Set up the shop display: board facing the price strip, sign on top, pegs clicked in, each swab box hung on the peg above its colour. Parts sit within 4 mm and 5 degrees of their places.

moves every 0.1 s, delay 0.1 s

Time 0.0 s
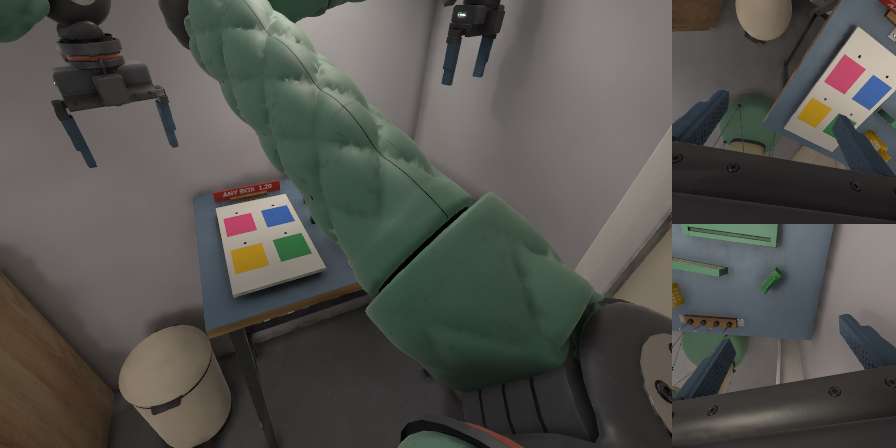C538 R568540425500600500576500565110e464505359 L419556363500600500576500565110e348518260 E460537

R500498498 L500499498
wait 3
R500499499e497504502 Le500502504
Re497503503
hold
Re497502502 Le500502504
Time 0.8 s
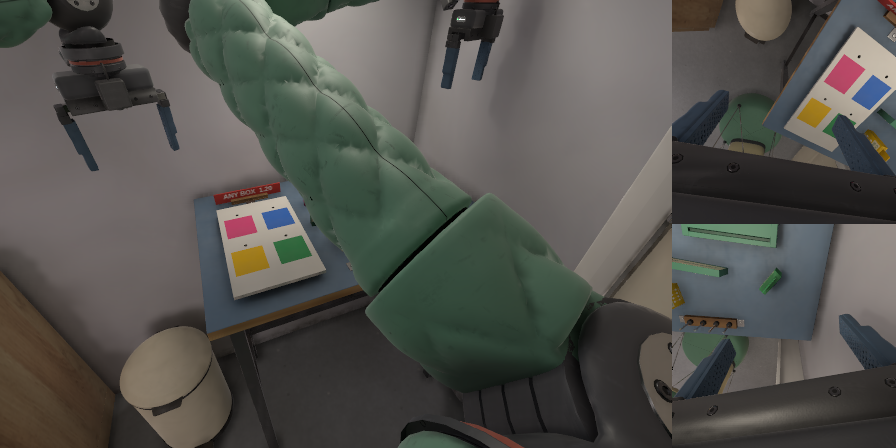C538 R568542425500600500576500565110e464506359 L419558363500600500576500565110e348519260 E460537

Re496500502 Le499500504
Re496500503 Le499499504
Re496501503 Le499500504
Re496500503 L500500499e499500504
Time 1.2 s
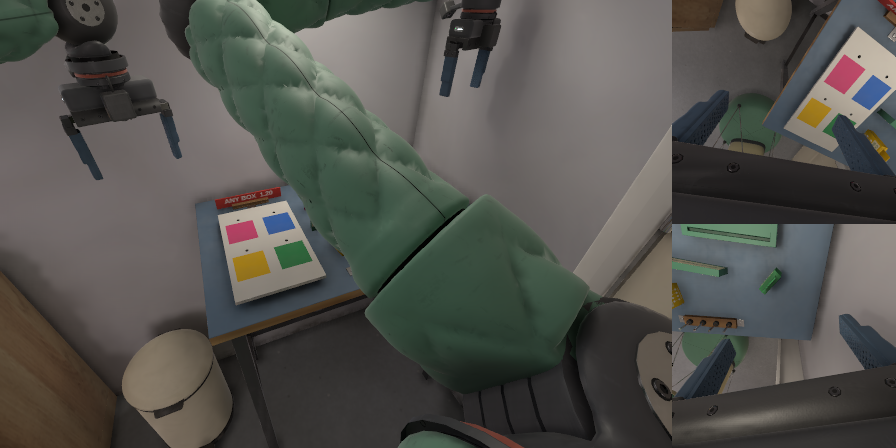C538 R568547425500600500576500565110e463508360 L419562363500600500576500565110e347521261 E460537

Re496499503 Le499499504
Re496499503 Le499498504
Re496499503 Le499497504
Re496498503 Le499497504
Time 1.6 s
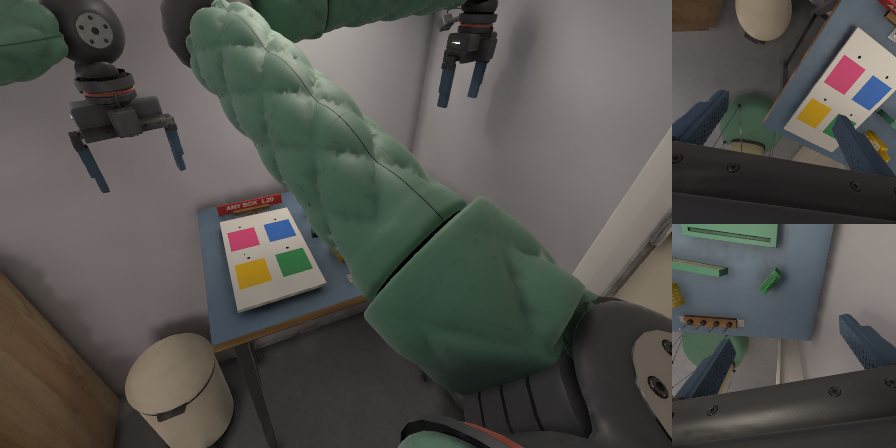C538 R568552425500600500576500565110e462511361 L419568363500600500576500565110e346524261 E460537

Re496497503 Le499497504
Re496497503 Le499496504
Re496497503 Le499495504
Re496497503 Le499496504
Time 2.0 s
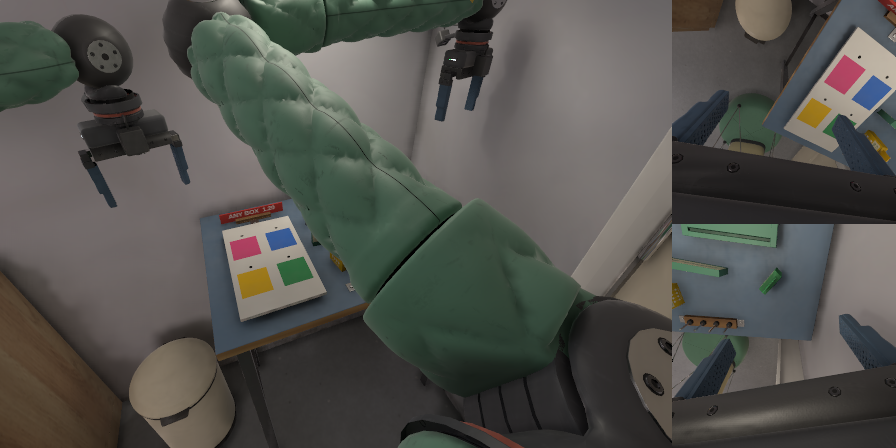C538 R568560425500600500576500565110e461515361 L419575363500600500576500565110e346528261 E460537

Re496497503 Le499497504
R500499498e496497503 Le499496504
Re496497503 Le499495504
Re496497503 Le499496504
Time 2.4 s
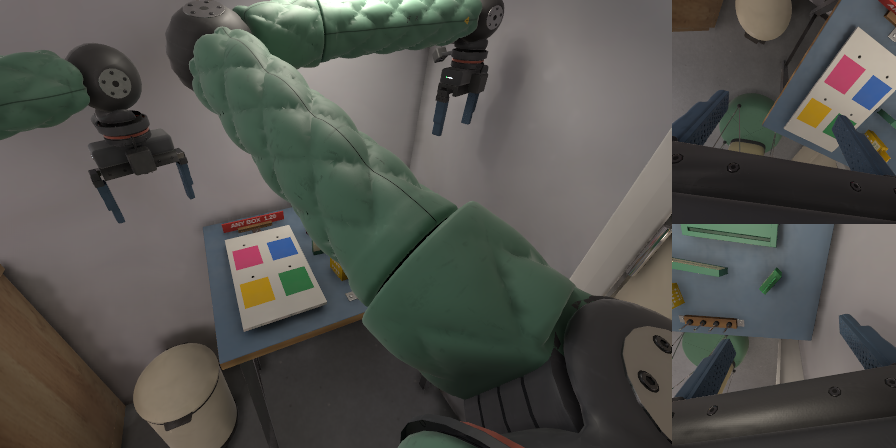C538 R569568425500600499576500565110e460519362 L419583363500600500576500565110e345532261 E460537

Re496496503 Le499496504
Re496496503 Le500495504
Re497496503 Le500495504
Re497496503 Le500495504
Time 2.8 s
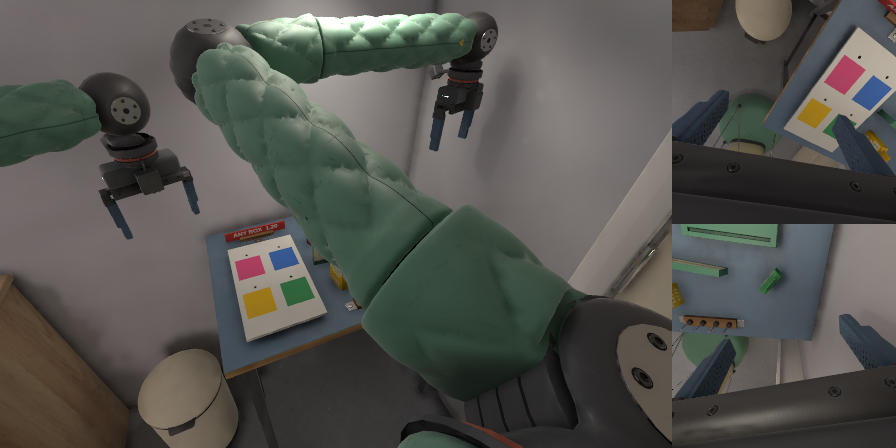C538 R569577425500600500576500565110e460524363 L419592363500600500576500565110e344537261 E460537

Re497495503 Le500494504
Re497495502 Le500494504
Re497496502 Le500495504
Re497496502 Le501495504
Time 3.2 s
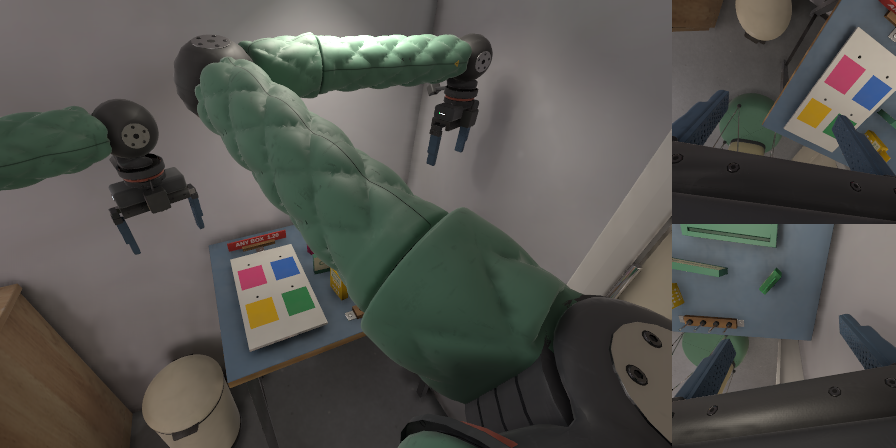C538 R569586424500600499576500565110e459528364 L419602363500600500576500565110e344541262 E460537

Re497497502 Le501496504
Re497497502 Le501496504
Re497496502 Le501495504
Re497495502 Le501495504
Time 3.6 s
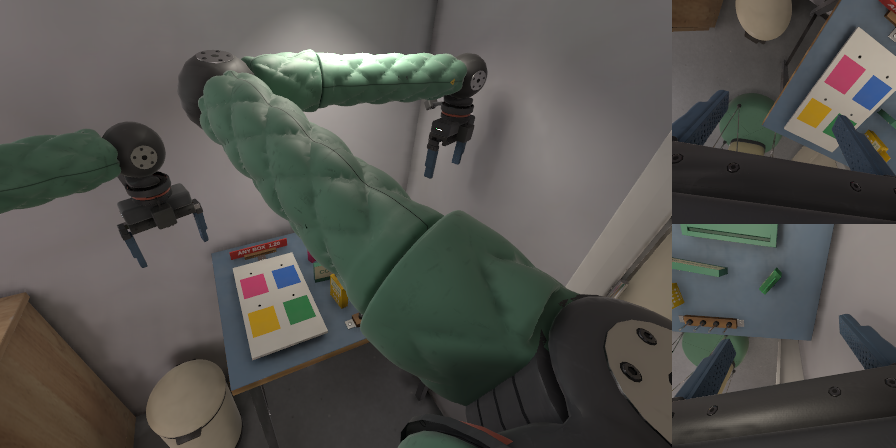C538 R569595424500600500576500565110e459533365 L419610363500600500576500565110e343546262 E460537

Re498495502 Le501494504
Re498495502 Le502494504
Re498495501 Le501494505
Re498496501 Le502495504
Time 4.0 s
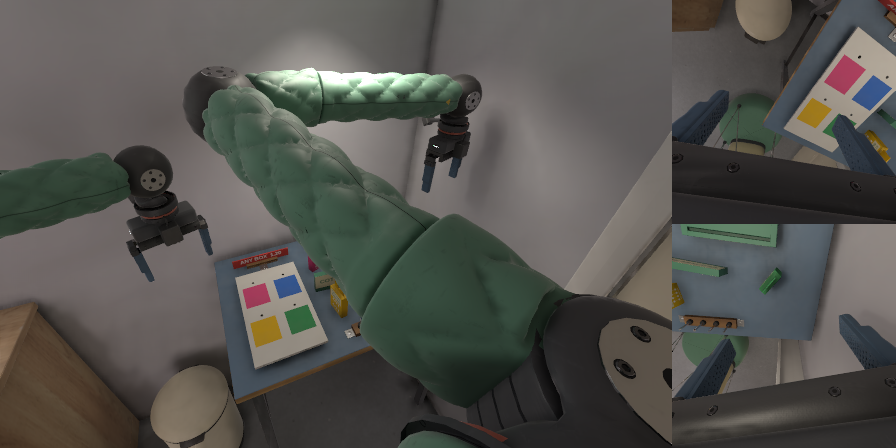C538 R569604424500600499576500565110e459538366 L419620363500600500576500565110e343551263 E460537

Re498497501 Le502496504
R500497499e498497501 Le502496504
Re498496501 L500498498e502495504
Re498496501 Le502494504
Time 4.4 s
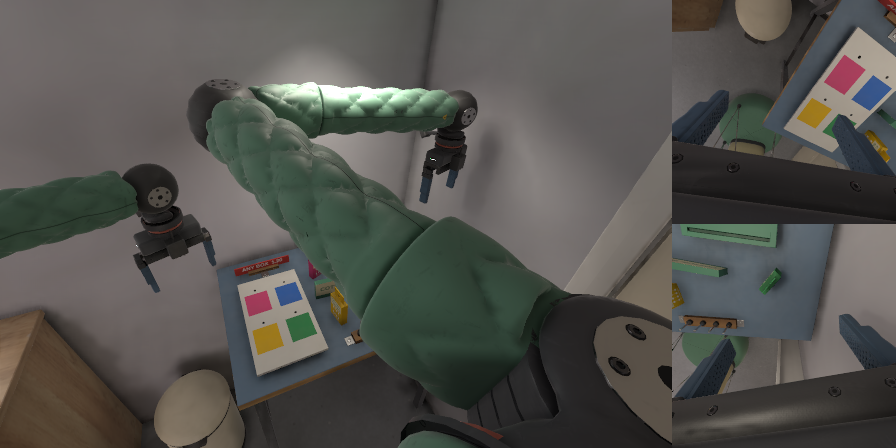C538 R569613424500600500576500565110e459543367 L419628363500600500576500565110e343555263 E460537

Re499495501 Le503494504
Re499496501 Le503496504
R500498498e499496501 Le503496504
Re499495501 Le503494504
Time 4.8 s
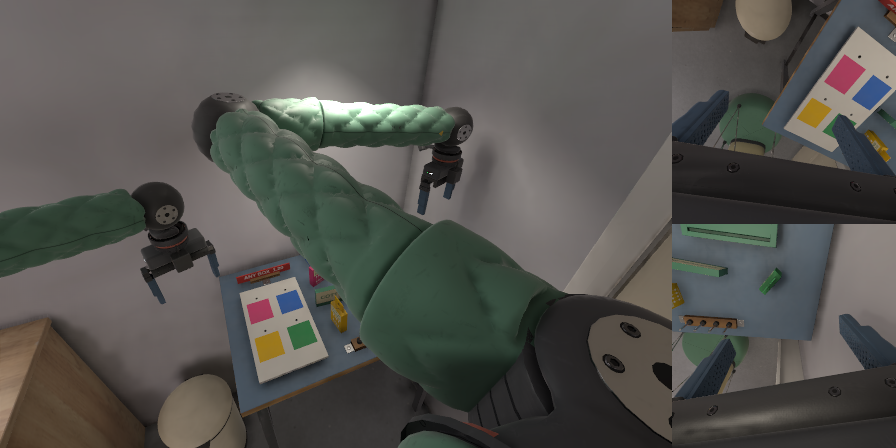C538 R569622424500600499576500565110e459548367 L419637363500600499576500565110e344560263 E460537

Re499495501 Le504494504
Re499497500 Le503497503
Re499498500 Le503498503
Re499499500 Le503498503
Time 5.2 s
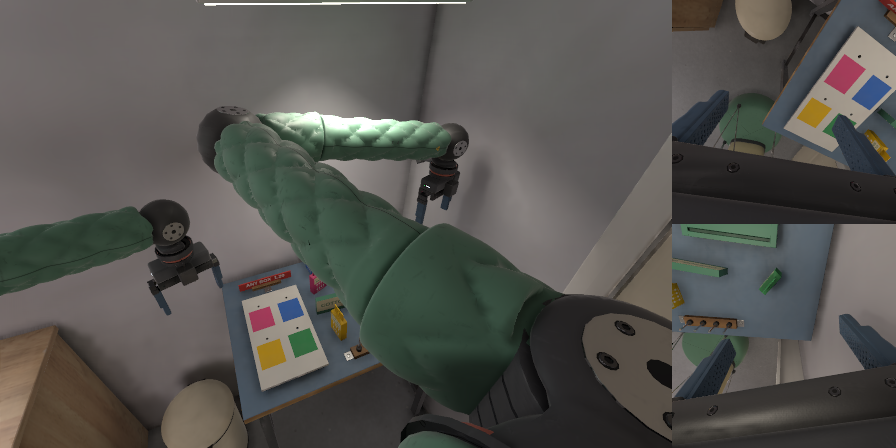C538 R569630424500600500576500565110e459553368 L419646362500600500576500565110e344565264 E460537

Re499498500 Le503498503
Re499499500 L500498498e503499503
Re499500500 Le504499504
hold
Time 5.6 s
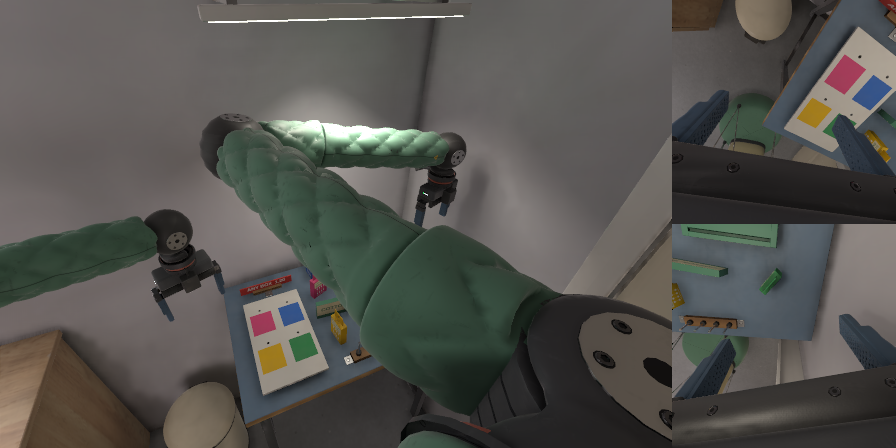C538 R569636424500600500576500565110e459556368 L419652362500600500576500565110e345568264 E460537

R501497498e499500499 Le503501503
R500497498e499499500
Re499500499 L500496499e503500503
Le503502503
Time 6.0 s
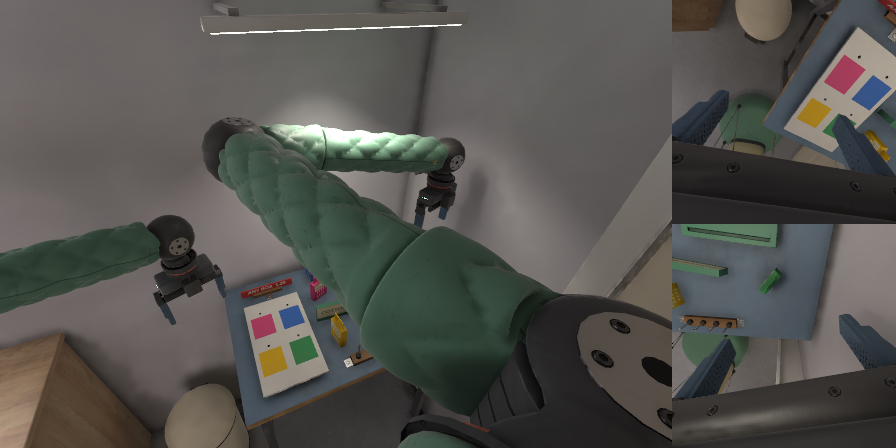C538 R569639424500600500576500565110e460557368 L419655362500600500576500565110e345569264 E460537

hold
hold
hold
hold
R492506497498500499500
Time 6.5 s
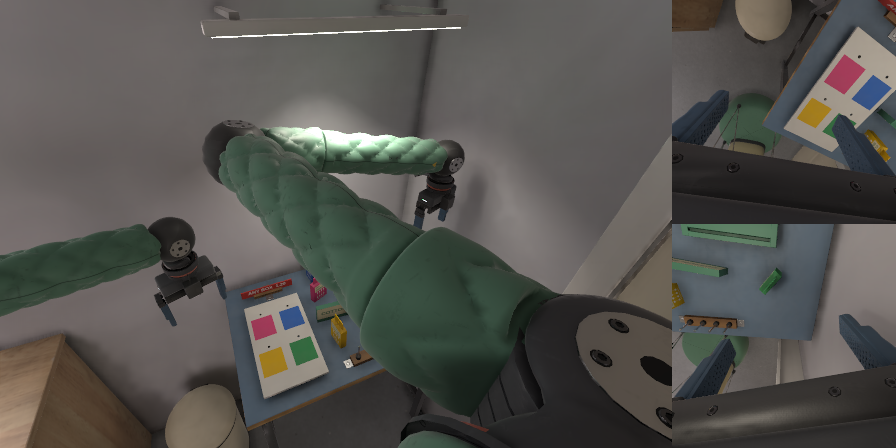C538 R569640424500600500576500565110e460558368 L419656362500600500576500565110e345570264 E460537

R484515496496500499500
R478522499495500500500
R477526504496501500500
R476531511497503502500e497518496
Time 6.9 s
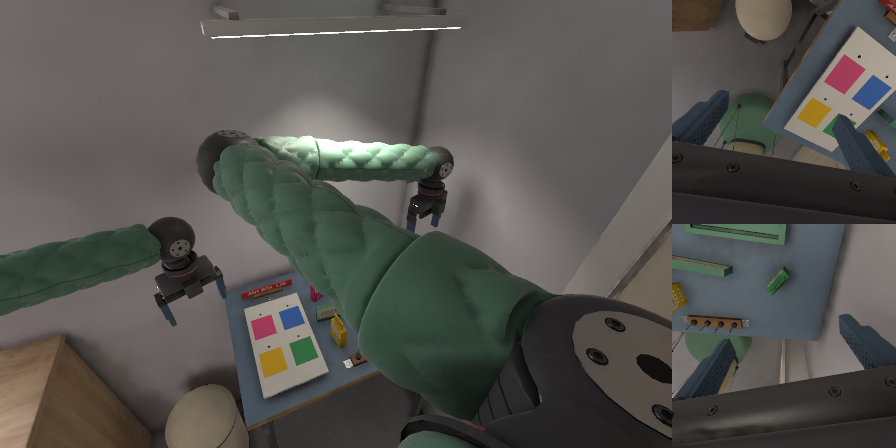C538 R563646424501600495576503565110e457562366 L419655362500600500576500565110e345570264 E460537

R478533516499504503500e503516501
R479536522500505505500e509515506
R481536526502506505500e510517507
R482534530504507506500e513516509
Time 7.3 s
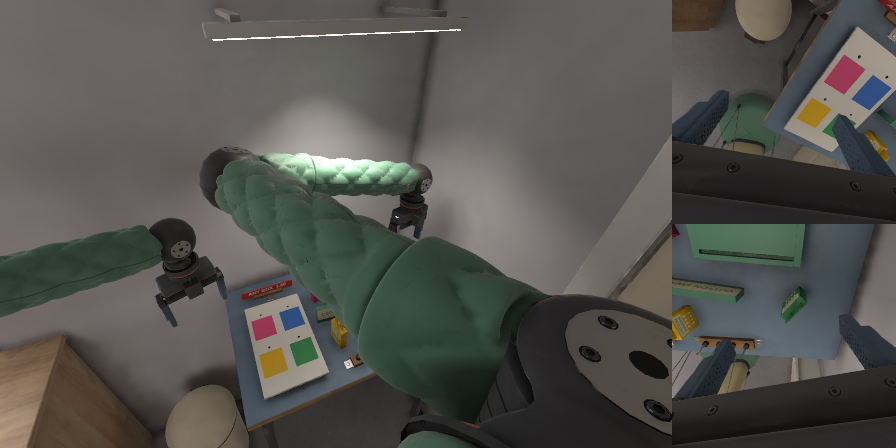C538 R553662431496600491579508561110e458569366 L419656362500600500576500565110e346570265 E460537

R482535532504507507500e518517512
R485533534505508507500e521514514
R487532534506508507500
R488531535507508508500
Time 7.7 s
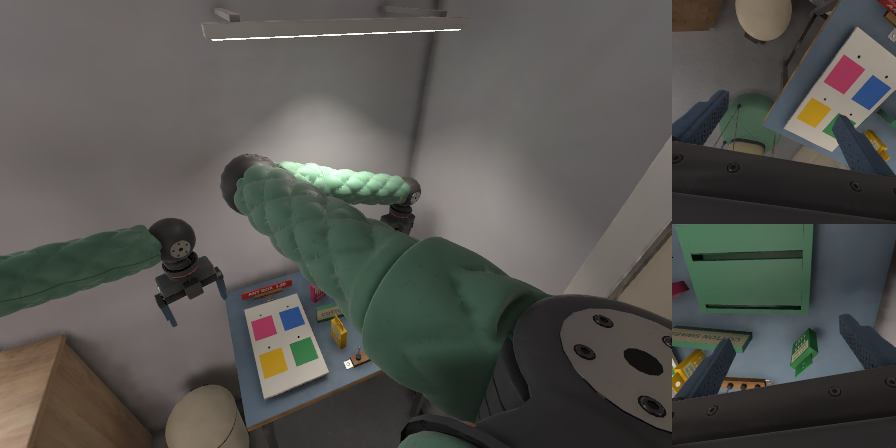C538 R546678445487599497584513552110e464574371 L419656362500600500576500565110e345570264 E460537

R490527534507507507500
R493520527506506505500
R496513518504504504500
R497505508
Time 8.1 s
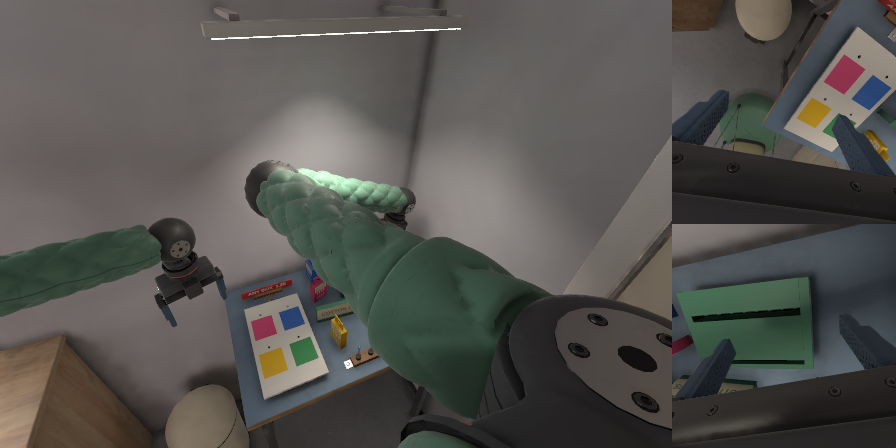C538 R541691459477597507588517544110e473580375 L419656362500600500576500565110e345570264 E460537

hold
hold
hold
hold
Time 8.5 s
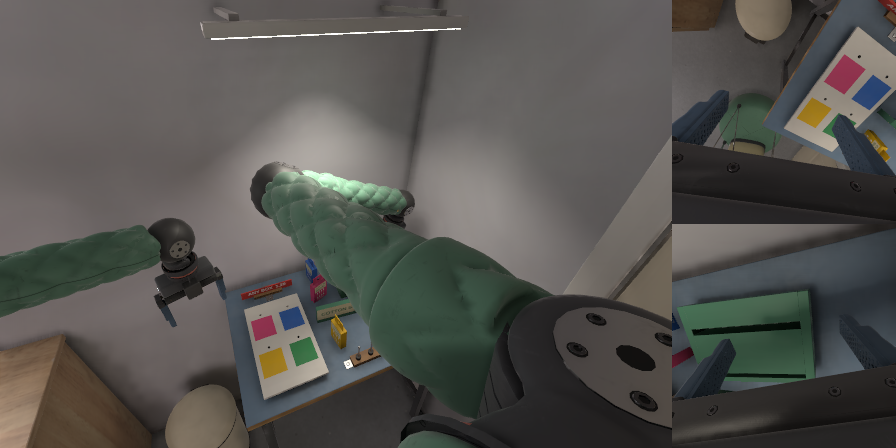C538 R540693461476597509588518543110e474581376 L419656362500600500576500565110e345570264 E460537

hold
R501497499
R501496498
hold
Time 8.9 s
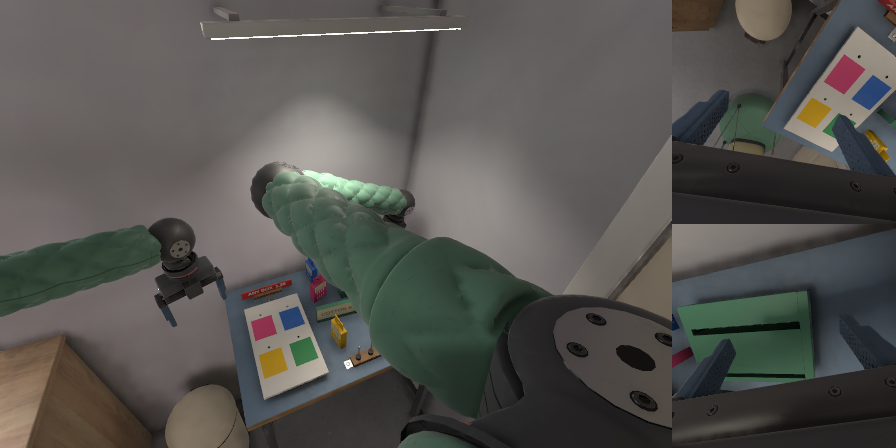C538 R541693461476597509588518543110e474581376 L419656362500600500576500565110e345570264 E460537

hold
hold
hold
Re498525493
Re495543486
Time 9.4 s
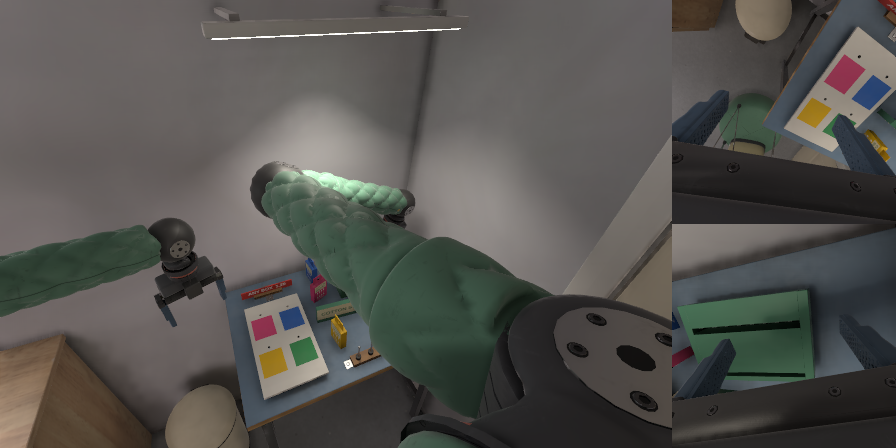C538 R541692462476596509588518543110e474581376 L419656362500600500576500565110e345570264 E460537

Re495549482
Re499547483
Re502548483
Re505547483
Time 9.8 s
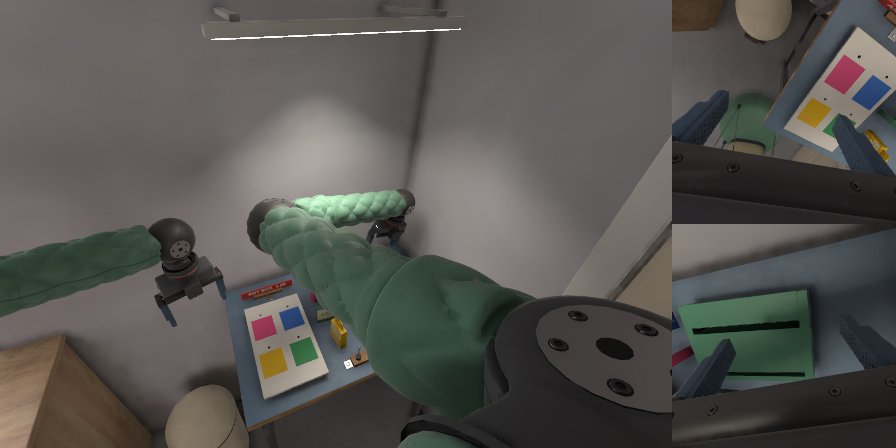C538 R541692461476597509588518543110e471598370 L419656362500600500576500565110e345570264 E460537

Re508545483
Re511544484
R500498499501501501500e513542484
Re515541484
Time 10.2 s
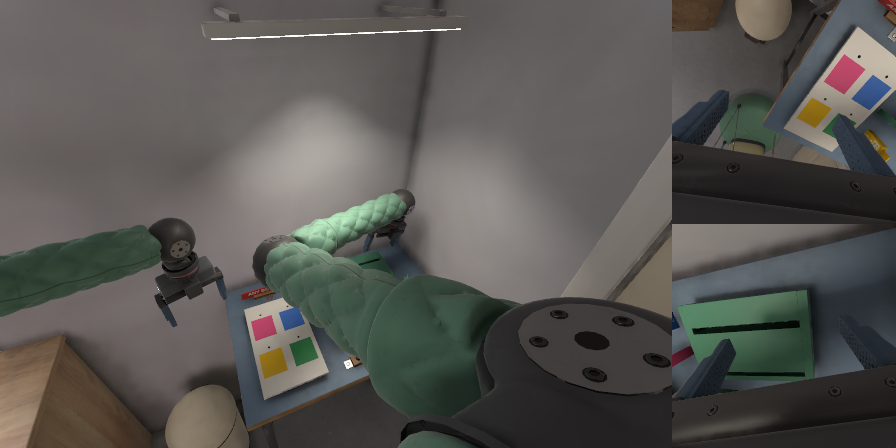C538 R541692462476597509588518543110e473616362 L419656362500600500576500565110e345570264 E460537

Re518539485
R500499498e520537486
Re523536486
Re525534487
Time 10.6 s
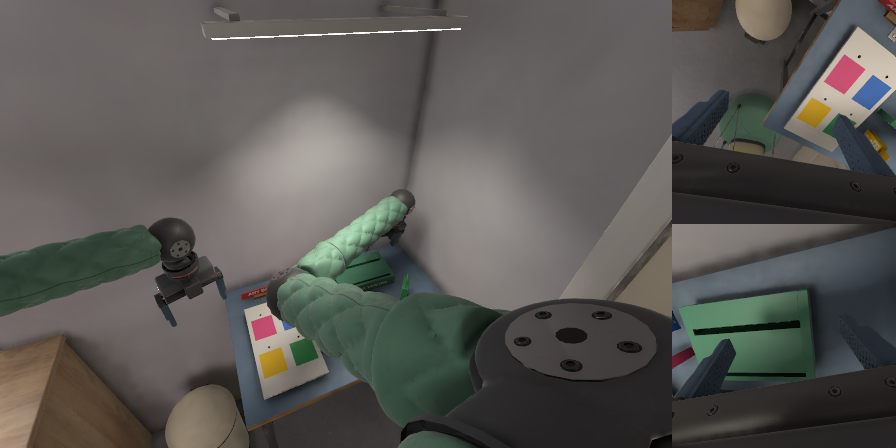C538 R541692461476597510589518543110e479634354 L419656362500600500576500565110e345570264 E460537

Re527532488
Re528530488
Re530529489
Re532527490
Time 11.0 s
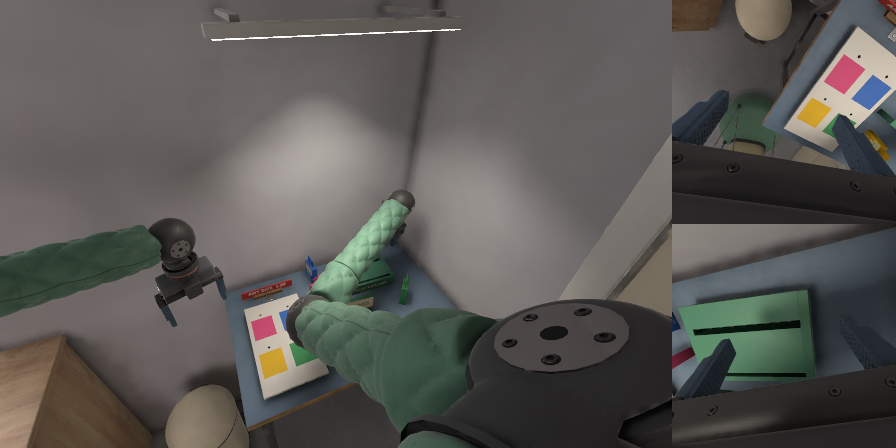C538 R541693462476597510589518543110e489648348 L419656362500600500576500565110e345570264 E460537

Re532524491
Re534522492
Re536521492
Re537518493
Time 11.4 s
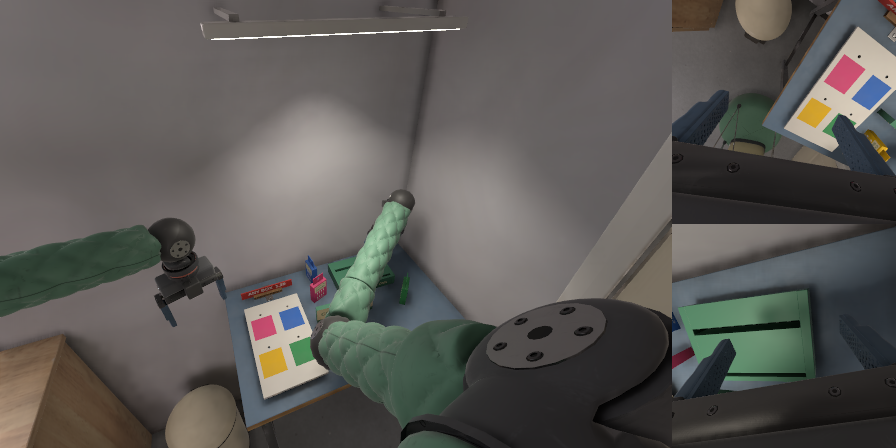C538 R540692462476597510589518543110e503660342 L419656362500600500576500565110e345570264 E460537

R500498499e537516495
Re539514495
Re540512496
Re540509497
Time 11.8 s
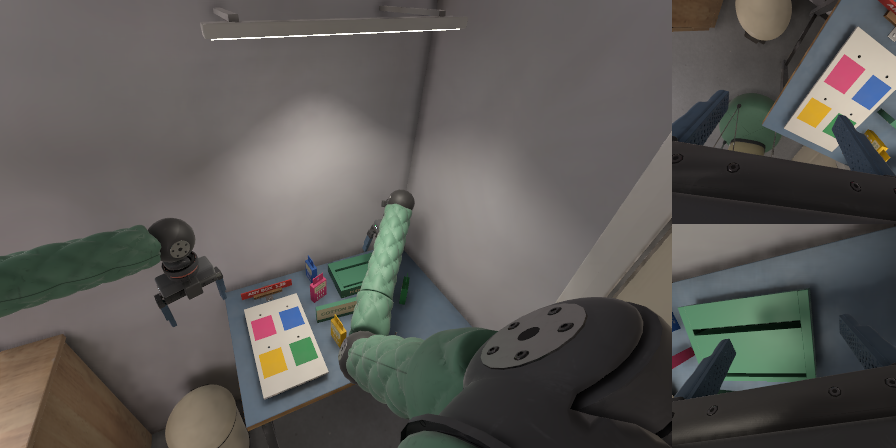C538 R540693462476597510589518543110e518668338 L419656362500600500576500565110e345570264 E460537

Re541508498
Re541505500
Re535502501
hold
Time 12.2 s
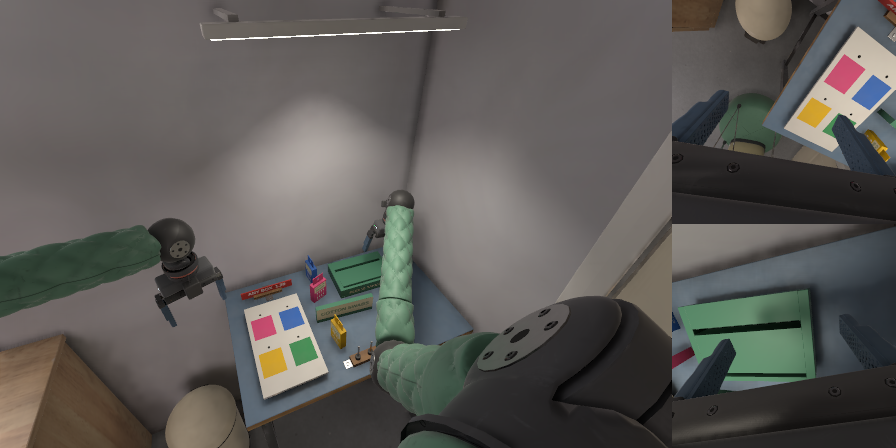C538 R540693462476597510589518543110e536673335 L419656363500600500576500565110e345570264 E460537

R500498499
hold
hold
hold
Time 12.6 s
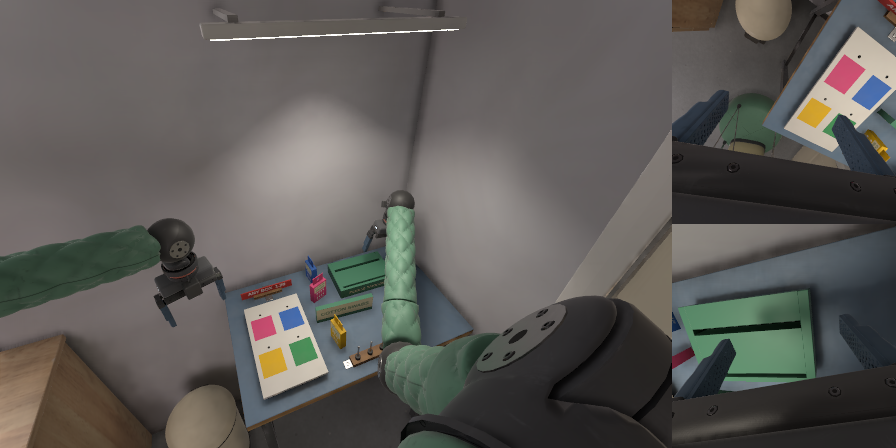C538 R540693462475596510589518543110e540674335 L418656363500600500576500565110e344570264 E460537

R492492492503499497500
R483486485507498494500
R475481480511498492500
R469478476513497491500
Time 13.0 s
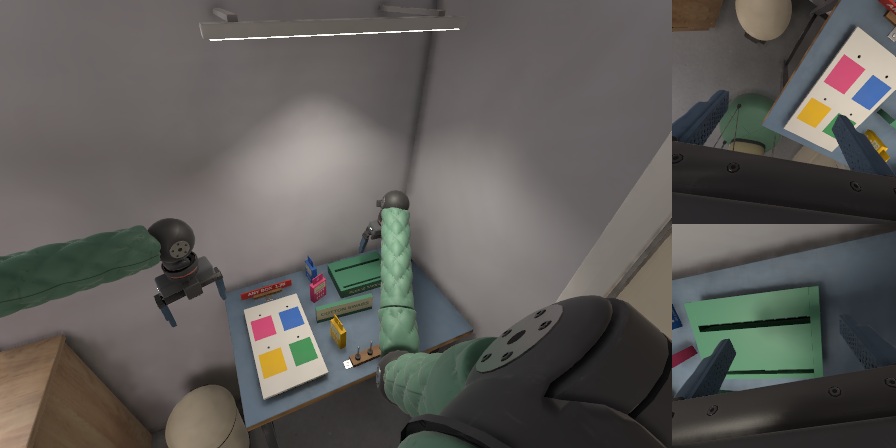C538 R535689458481597516589510545110e539676330 L418656362500600500576500565110e344570264 E460537

R466477474513497490500
R466477475513497489500
R467477475513497489500
R467476475514497490500
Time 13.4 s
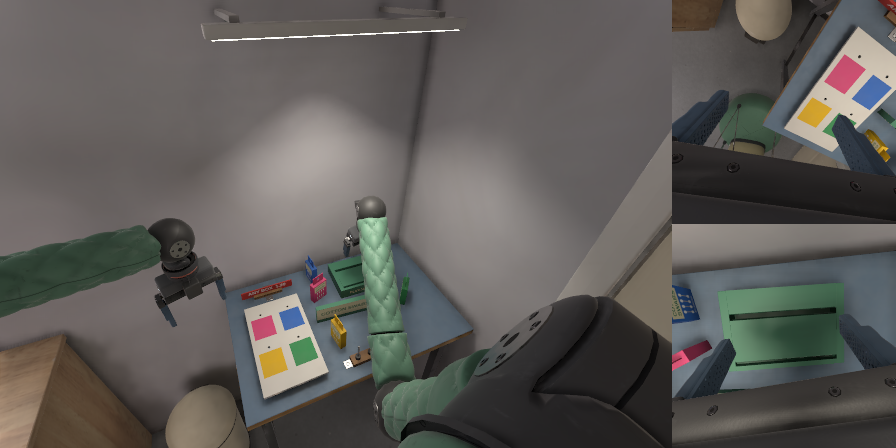C538 R521680448495593535586486549110e538683317 L419656363500600500576500565110e345570265 E460537

R466476474514497490500
R466476473514497489500
R465475473514497489500e495506481
R466475474513497490500
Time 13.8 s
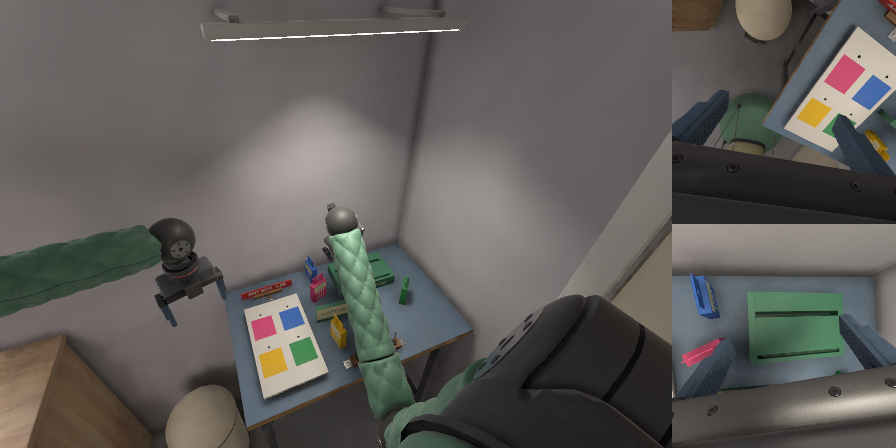C538 R506670437508584554580462547110e538687305 L419656363500600500576500565110e345570265 E460537

R465475474513497490500
R466475475514498489500
R467476475513498490500
R469477476512497490500
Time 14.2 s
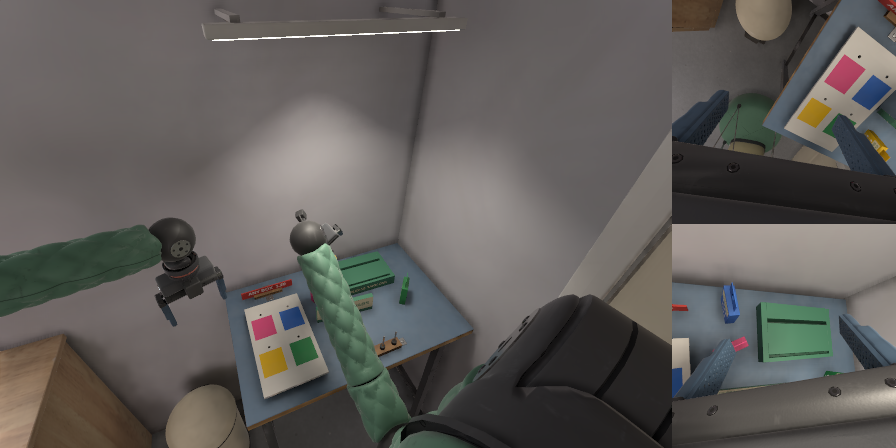C538 R491660426518569570570441540110e538689297 L419656363500600500576500565110e345570265 E460537

R475481480510498492500
R483486486507498495500
R492492493504499498500
R498496497
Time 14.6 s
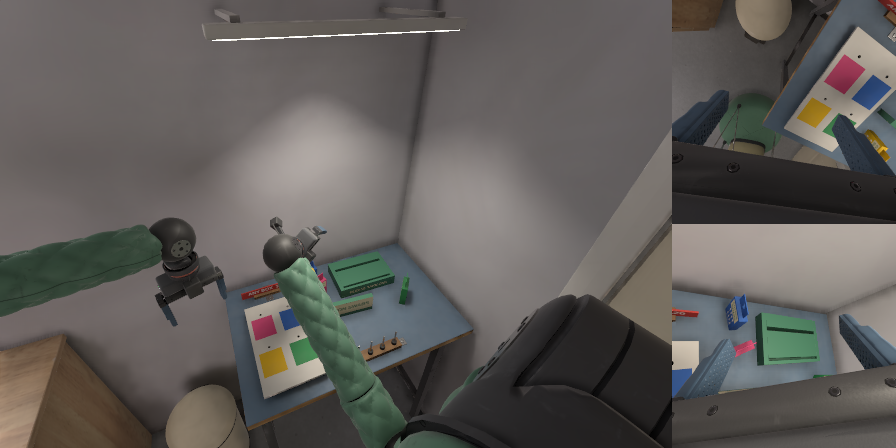C538 R482653419522557579563430534110e538690295 L419656363500600500576500565110e345570266 E460537

hold
hold
R500496498 L500496498
R500490498e497490505 L500490498e502495502
R500482499e498481504 L500482499e502486502
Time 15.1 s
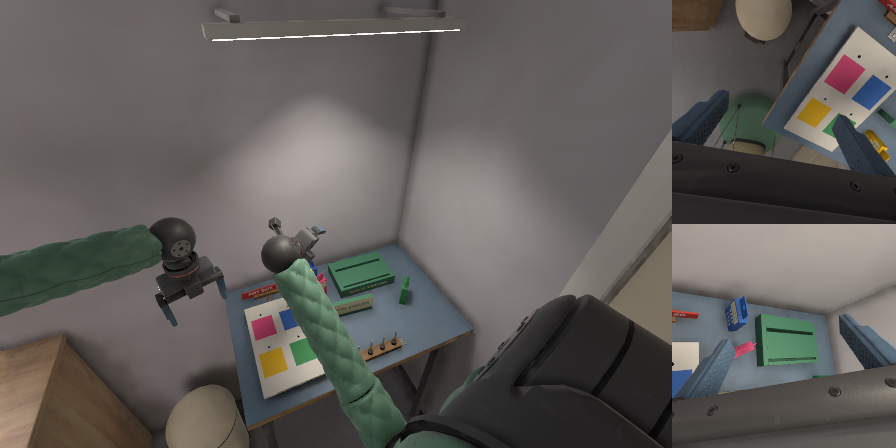C538 R482652419522557579563430533110e538690294 L419656363500600500576500565110e345570265 E460537

R500475499e497476505 L500475499e502480502
R500472498e495477506 L500472498e501480501
R500473498e494478506 L500473498e501481501
R500476499e495478504 L500477499e502483502
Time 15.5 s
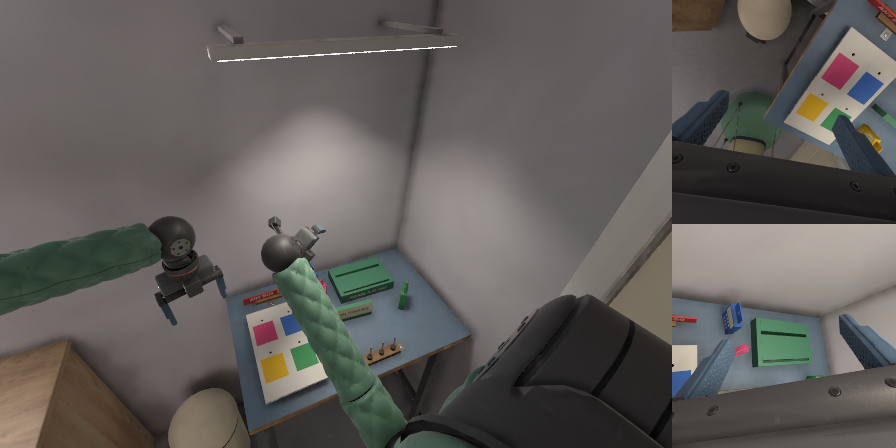C538 R482651419522557579563430533110e538690295 L419655363500600500576500565110e345570265 E460537

R500480499e497478503 L500481499e502484502
R500486498e499479501 L500486498e502487502
R500492498 L500492498
hold
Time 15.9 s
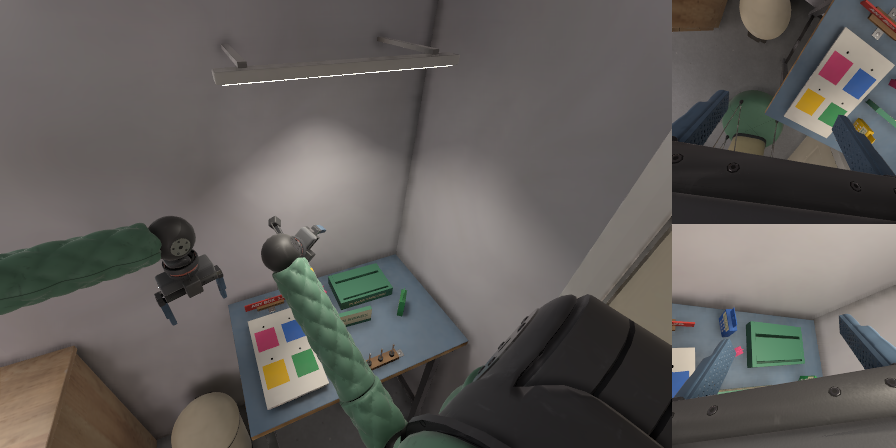C538 R482652419522557579563430533110e539690294 L419656363500600500576500565110e345570265 E460537

hold
hold
hold
B500501499
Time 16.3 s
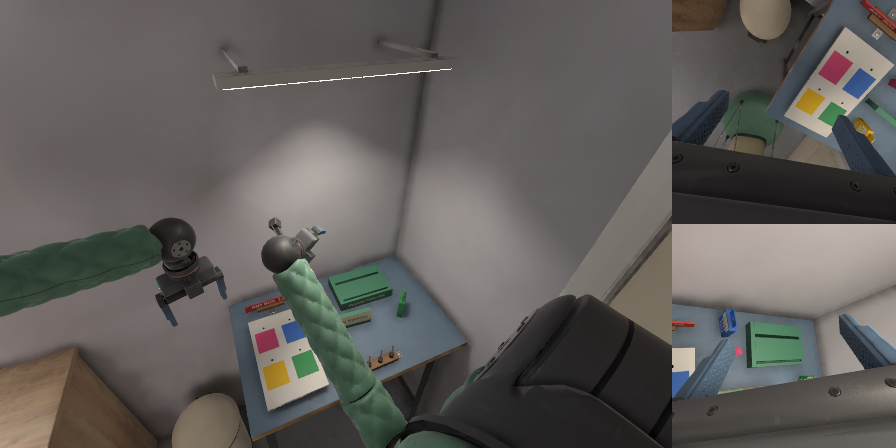C538 R482653419522557579563430533110e539690294 L419656363500600500576500565110e345570265 E460537

B502505493
B507513482
B511522469
B515530457
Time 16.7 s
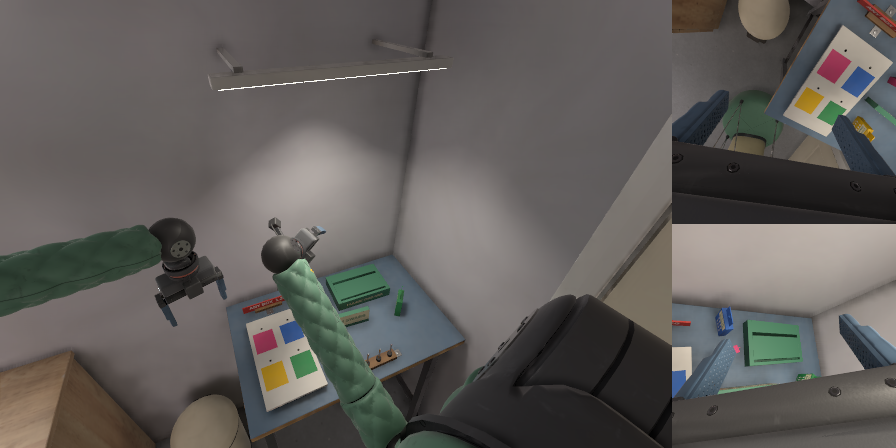C538 R481653419522557579563430533110e537690294 L418656363500600500576500565110e344570265 E460537

B519537447
B523544438
B526549431
B528551426
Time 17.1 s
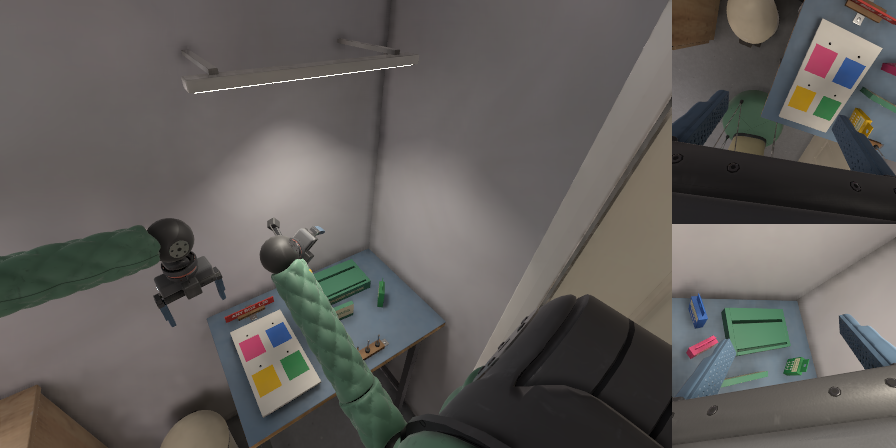C538 R481653419522557579563430533110e538690295 L418656363500600500576500565110e344570265 E460537

B529553424
B530554423
B529553424
B527550428
